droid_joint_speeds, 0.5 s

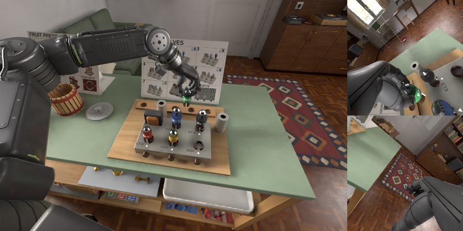R joints 16 142 -48 129 -38 11 159, 347 -449 184, 0 0 -100, 100 0 0, 81, tips 13 -10 103, 18 89 104, 3 90 105, -11 90 102, -24 88 86. L joints 105 46 -100 94 112 -54 -20, 549 119 207, 1 0 -100, -43 90 0, 23, tips 13 -22 104, 18 -58 106, 3 -57 106, -10 -52 102, -23 -53 92. Torso joints 664. Base. Head 19 46. Camera 129 26 535, 66 23 -72, 32 -95 0

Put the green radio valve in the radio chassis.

[-0.01, 0.00, 0.00, 0.00, 0.00, 0.00, 0.00, 0.00, 0.000, 0.000, 0.000, 0.000, 0.000, 0.000, 0.000, 0.000, 0.000, 0.000, 0.000, 0.000, 0.000, 0.000, 0.000, 0.11, -0.08, -0.21, 0.63, -0.52, 0.32, 0.85, 0.90, 0.000, 0.000, 0.000, 0.000, 0.000, 0.000, 0.000, 0.000, 0.000, 0.000, 0.000, 0.000, 0.000, 0.000, 0.000, 0.000, 0.000, 0.000, 0.000, 0.00, 0.00]
